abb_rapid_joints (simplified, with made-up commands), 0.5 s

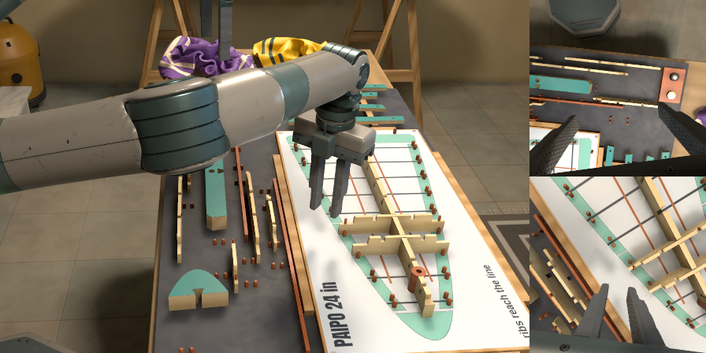R joints 116 36 -120 78 -67 81 0, 703 -300 980, 1 -1 -100, 58 -81 1, 30. L joints 118 30 -99 85 -67 97 -126, 639 173 1105, 0 0 -100, 0 100 0, 128. Torso joints 619. Base. Camera 280 -1061 1620, 31 77 -56, 94 -34 4
T_ROB_R: MoveAbsJ [116.2,35.6,-120.1,78.2,-67.0,81.1,-0.5], v10, fine, tool0;
T_ROB_R: g_MoveTo 29.7;
T_ROB_L: MoveAbsJ [117.9,30.0,-99.1,84.6,-66.6,97.3,-125.8], v10, fine, tool0;
T_ROB_L: g_MoveTo 128.0;
Set_torso [618.8];
Set_base [0.0,0.0,0.0];

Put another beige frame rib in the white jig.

T_ROB_R: MoveAbsJ [116.5,38.8,-115.7,96.3,-70.4,79.9,-22.6], v200, fine, tool0;
T_ROB_L: MoveAbsJ [117.9,29.9,-99.1,84.5,-66.6,97.3,-125.9], v10, fine, tool0;
